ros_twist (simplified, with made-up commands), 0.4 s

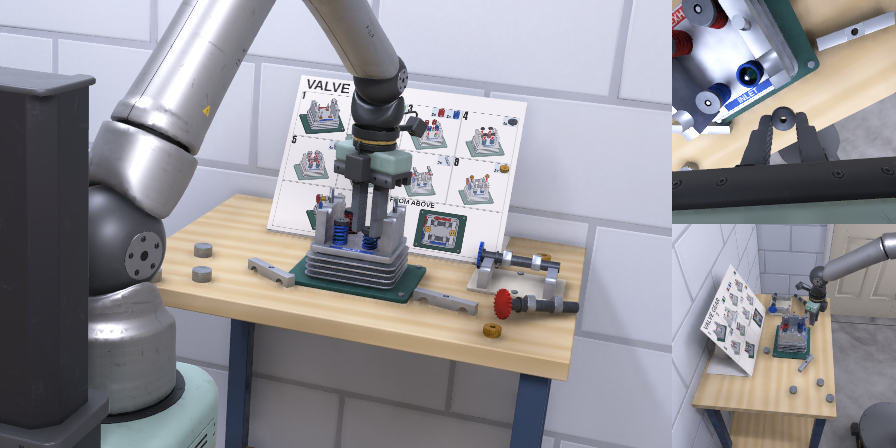R 554 -149 116, 1 0 -100, -44 -90 0, 23. Camera -808 -461 545, 92 24 -29, 28 -96 8

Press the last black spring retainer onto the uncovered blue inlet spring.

twist: {linear: {x: 0.082, y: 0.017, z: 0.089}, angular: {x: 0.01, y: 0.00, z: -1.62}}
gripper: {position: 0.000}
